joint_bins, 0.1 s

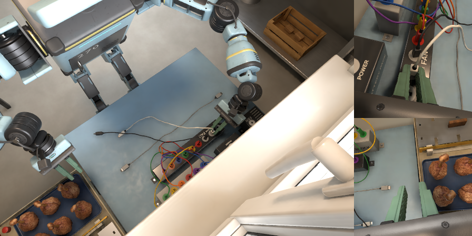R joints 148 80 -111 134 71 -69 52, 476 -335 197, 57 6 -82, 10 -99 0, 22. L joints 111 36 -96 63 135 -60 -79, 634 160 63, 1 -71 -70, -100 -1 0, 12. Torso joints 374. Base. Camera 780 -191 991, -28 27 -92, 64 77 3

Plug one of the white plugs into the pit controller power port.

128 128 128 128 128 128 128 50 128 129 128 129 128 128 128 0 128 128 128 128
